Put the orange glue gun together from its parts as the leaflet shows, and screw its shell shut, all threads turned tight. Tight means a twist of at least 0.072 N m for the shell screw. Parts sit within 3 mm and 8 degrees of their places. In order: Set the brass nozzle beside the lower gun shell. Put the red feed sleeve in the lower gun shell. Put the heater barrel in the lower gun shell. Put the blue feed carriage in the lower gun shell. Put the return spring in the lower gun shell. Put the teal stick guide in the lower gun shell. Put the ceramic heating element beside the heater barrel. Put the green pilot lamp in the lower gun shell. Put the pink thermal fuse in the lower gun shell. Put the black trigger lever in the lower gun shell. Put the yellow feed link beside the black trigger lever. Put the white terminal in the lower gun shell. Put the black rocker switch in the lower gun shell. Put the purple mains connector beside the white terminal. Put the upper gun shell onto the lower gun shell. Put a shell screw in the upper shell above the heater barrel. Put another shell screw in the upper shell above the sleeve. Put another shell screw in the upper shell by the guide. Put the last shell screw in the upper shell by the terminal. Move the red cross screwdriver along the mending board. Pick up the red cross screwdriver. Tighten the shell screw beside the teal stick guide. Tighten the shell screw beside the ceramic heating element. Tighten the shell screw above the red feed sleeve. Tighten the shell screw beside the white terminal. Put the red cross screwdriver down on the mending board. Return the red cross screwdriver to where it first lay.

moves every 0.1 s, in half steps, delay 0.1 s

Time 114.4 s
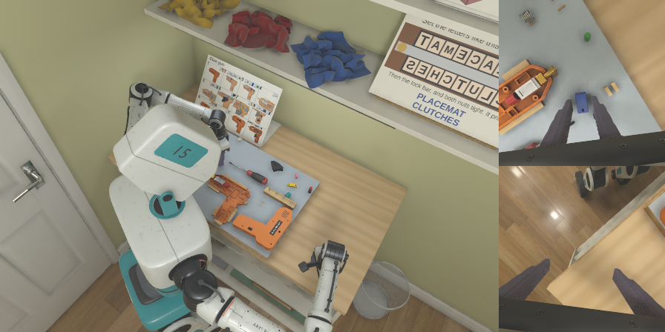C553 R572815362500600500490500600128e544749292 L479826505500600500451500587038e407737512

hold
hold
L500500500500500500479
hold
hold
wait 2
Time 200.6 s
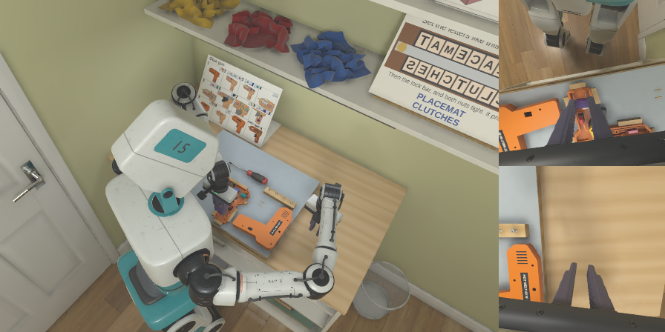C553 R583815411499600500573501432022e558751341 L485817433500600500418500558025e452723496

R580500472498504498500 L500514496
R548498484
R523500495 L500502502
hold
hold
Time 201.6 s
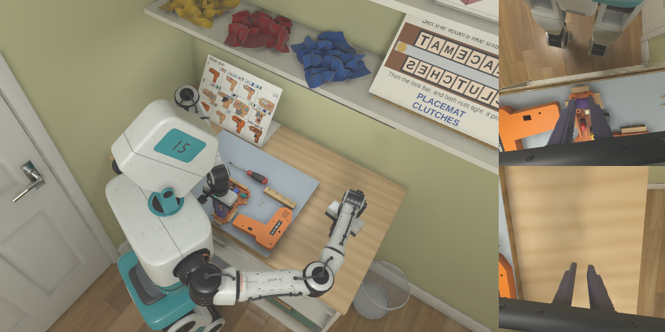C553 R595815407500600500572500430022e557751342 L485820432500600500418500557025e454726495

L500516500
L502512502
L500510500
L500510500
L500510500
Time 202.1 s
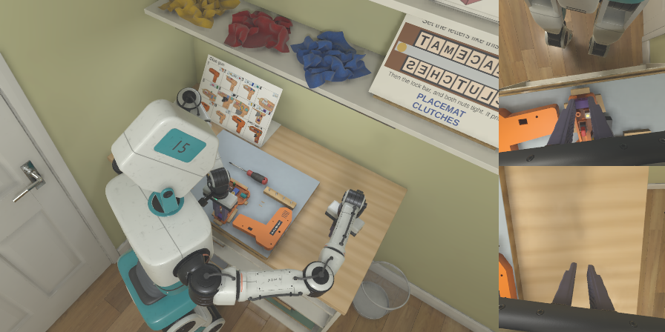C553 R595815407500600500572500430022e557751342 L485824432500600500418500557025e455728495

L500506500
hold
hold
L500502500500500502510
L500502500500500502506
L500502500500500500500
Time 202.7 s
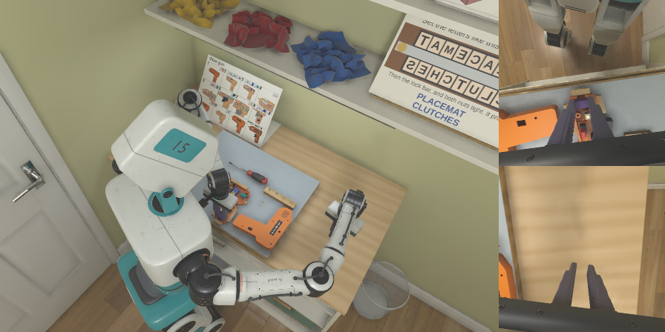C553 R595815407500600500572500430022e558751342 L485824433499600500417499556035e455728495

hold
L500496500
L500484500
L504472499500506500500
L511462495500514500500
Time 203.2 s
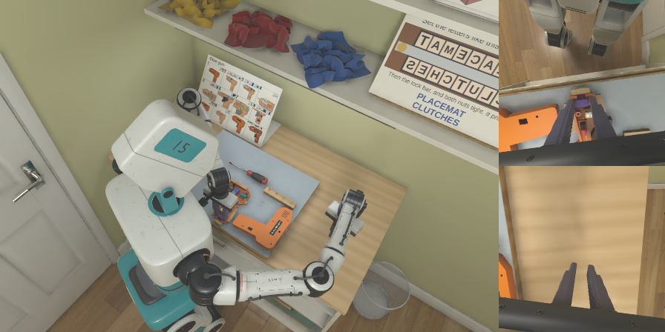C553 R595815407500600500572500430022e558751342 L485821432500600500418500558031e454727495

L530466490500534500540e512478485
L550482484500560500540
L565496478500578500540
L572502475500586500540
L576500473500590500540
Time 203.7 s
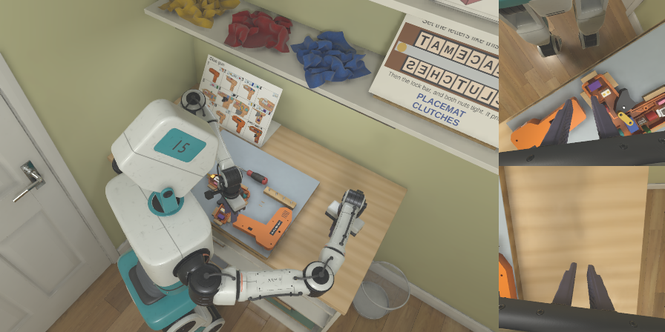C553 R595815407500600500572500430022e558750342 L499817427499600500462500593059e462726489

L576500473500592500500
L574500475498590498500
L569500478498584498500
L555500483500566498500
L534500488500540498500
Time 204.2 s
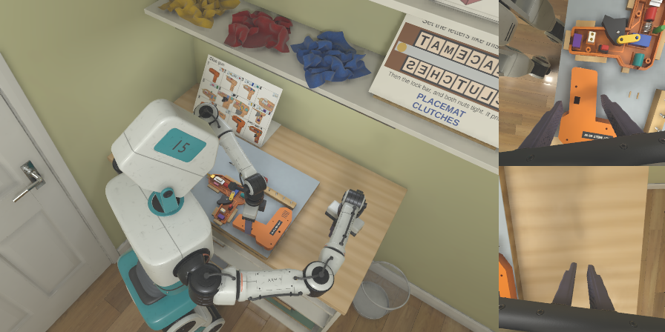C553 R595815407500600500572500430022e557750342 L517817421499600500538500593077e473732478

L517500494500518498500
L504500499500506498500
hold
hold
hold
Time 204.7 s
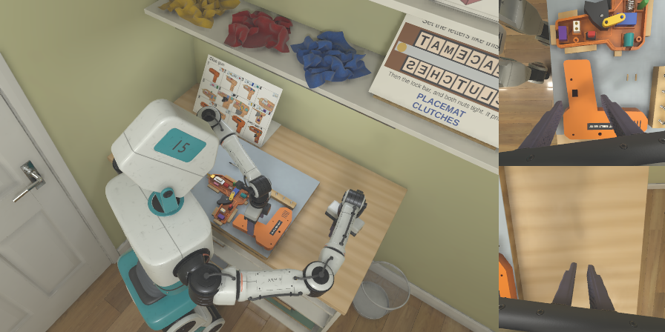C553 R595815407500600500572500430022e557750342 L519817420500600501545500589077e474732477

L502508502
L502518502498500500500
L500532500
L500542500
L500538500
L500524500
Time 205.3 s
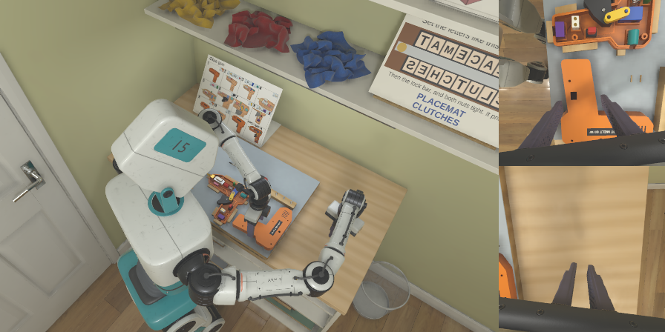C553 R595815407500600500572500430022e557750342 L519824420500600500546500589077e474737477

hold
hold
L500500500
L500500500500500500475
hold
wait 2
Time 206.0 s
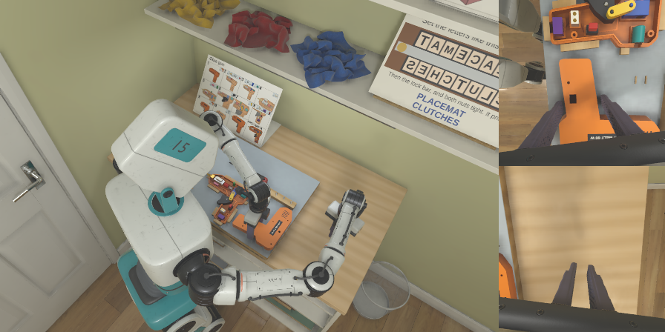C553 R595815407500600500572500430022e557750342 L519826421500600500545500589077e475738477

hold
hold
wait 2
L500492500
L500480500
L500460500
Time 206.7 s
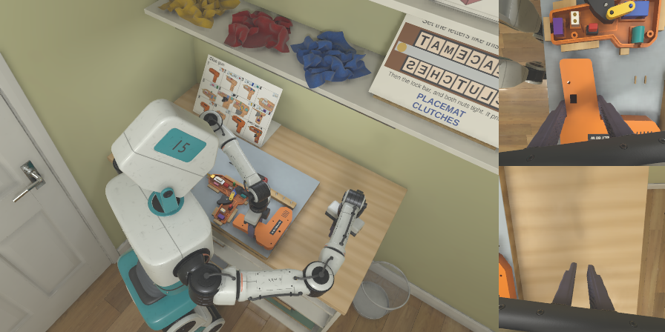C553 R595815407500600500572500430022e558750342 L519824420500600500545500589061e474737477

L500448500e494466501
L498458504500496500500
L491476509500486500500
L479490522500466500500
L468496534500444500500
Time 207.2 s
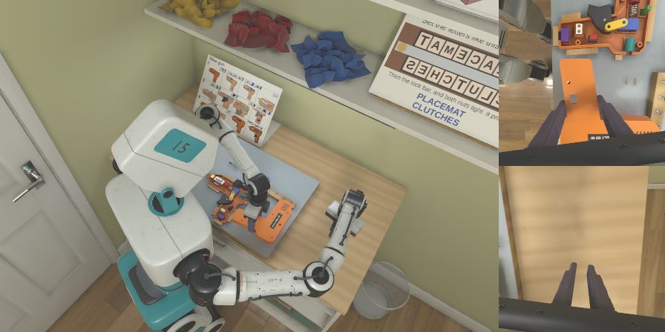C553 R595815407500600500572500430022e558751342 L517816423500600500534500594061e471731480

L458500545500428500500
L451500552500420502500
L449500554500416502500
L451500552502416502500
L451500552502416502500e447480536
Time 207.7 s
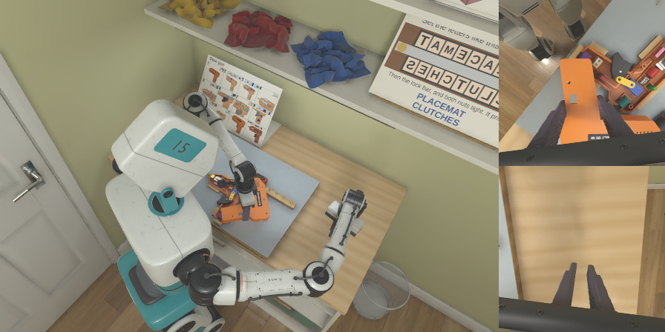C553 R595815407500600500572500430022e557751342 L504816437500600500461500592061e458727492

L451498552502416500500
L454500549500422500500
R500498500 L461500541500434502500
L474500527500456502500
L486500514502476502500
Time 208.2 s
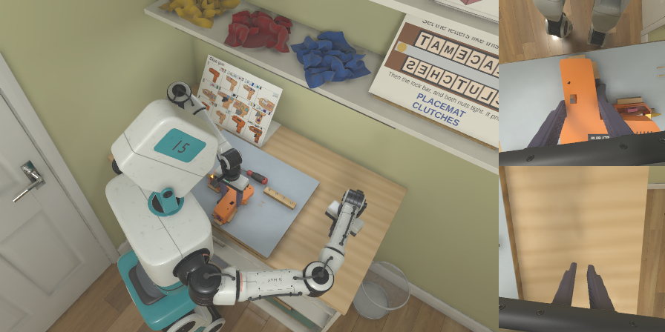C553 R595815407500600500572500430022e558751342 L494816448500600499413501550061e445725501

L495500505502490500500
hold
hold
L496504501498500498500
L494510501497500494500
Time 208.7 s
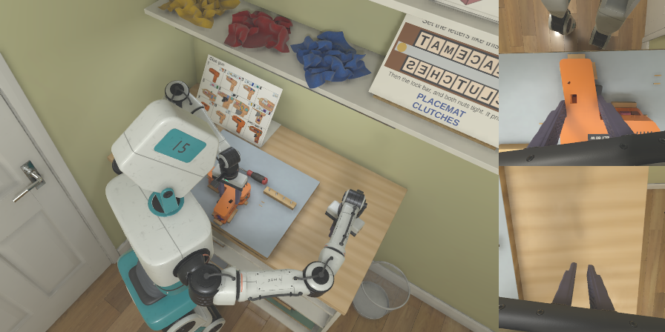C553 R595815407500600500572500430022e558751342 L493816449501600500411501546061e443725501

L496510501495500493500
L498508502495500493500
L500510502497500496500
L498514500
L500514500
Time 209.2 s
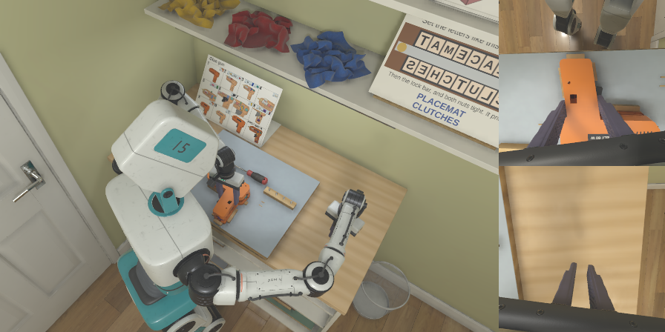C553 R595815407500600500572500430022e558751342 L492819449506600496411507546061e439727504

L500512500
L502506498
L504500497
L506502497502500502500
L504506499503500504500
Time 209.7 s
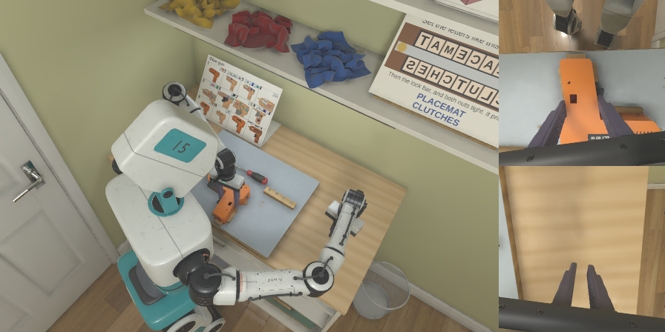C553 R595815407500600500572500430022e558751342 L493821449505600496411506546061e441728503

L502508498503500504500
L500508498503500504500
L500508498
L500506500502500502500
L500504500502500502500
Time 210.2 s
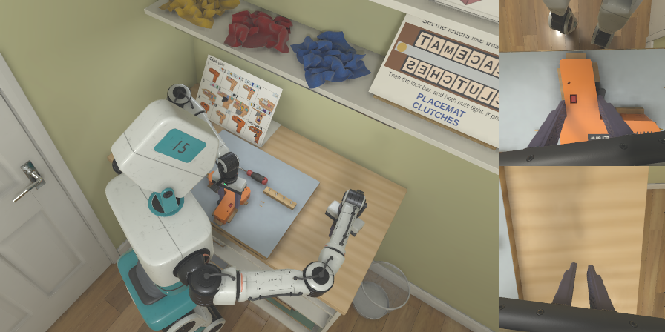C553 R595815407500600500572500430022e558751342 L493823449501600499411501546061e445729501

L500504500502500502500
hold
hold
hold
L498504502500500502511
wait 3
L500502500
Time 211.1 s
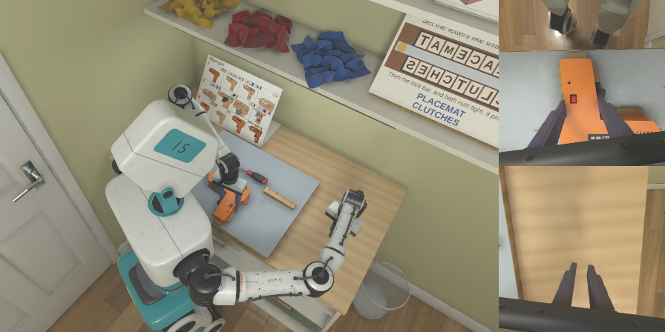C553 R595815407500600500572500430022e558751342 L493824449500600500411501546072e446729501

hold
L500496500
L500486500e496484500
L502472502
L504460502
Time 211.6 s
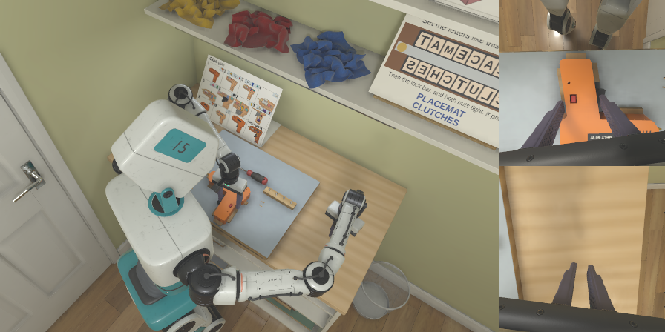C553 R595815407500600500572500430022e558750342 L493822449500600500411500546072e446727501

L517462506
L542480515
L569494527500498500460
L592500538500496500460
L604500541500496500460
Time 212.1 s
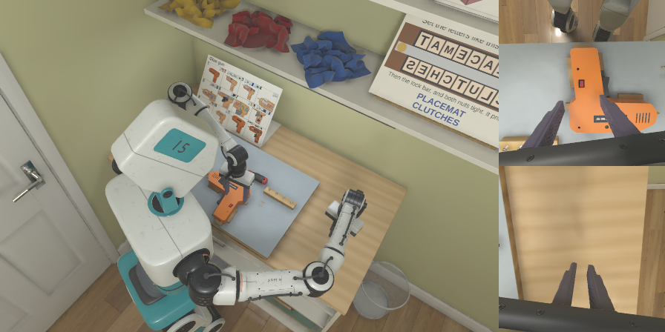C553 R595815407500600500572500430022e558750342 L504815453500600500411500545072e450726498

L609500544500496498500
L604500541502496498460
L594502538502498498480
L571502527502498496500
L542500517
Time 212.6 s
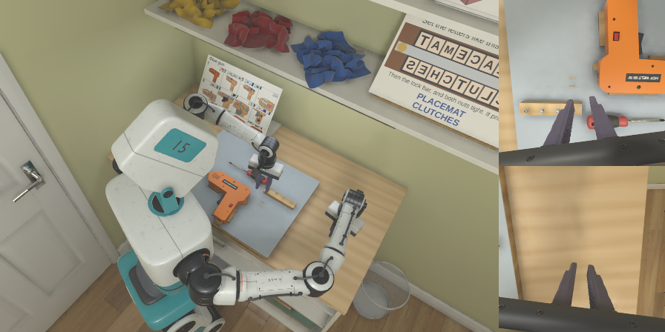C553 R595815407500600500572500430022e558750342 L531815464499600499409499542032e464732489

L519498508
hold
hold
L500502500500500500500
hold
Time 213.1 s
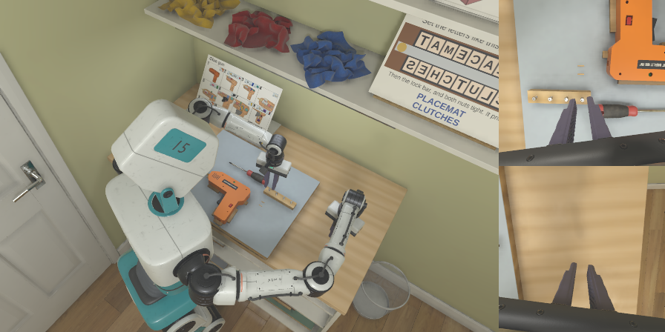C553 R595815407500600500572500430022e558750342 L535815465500600500409500542022e465733488

L500500500
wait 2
L500506502
L500512502
L500524502
L500532500
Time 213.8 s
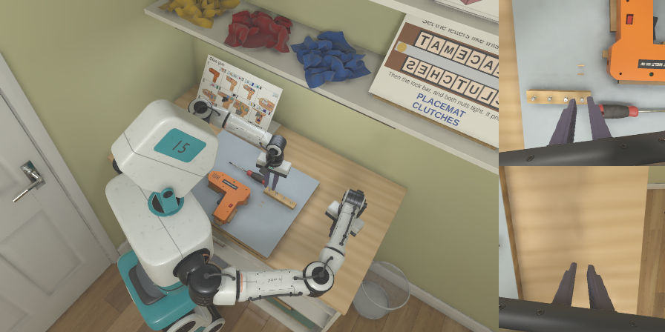C553 R595815407500600500572500430022e557750342 L535817465500600500409500541022e465734488

L500528500
L500516500
hold
L500502500
L500500500500500500484
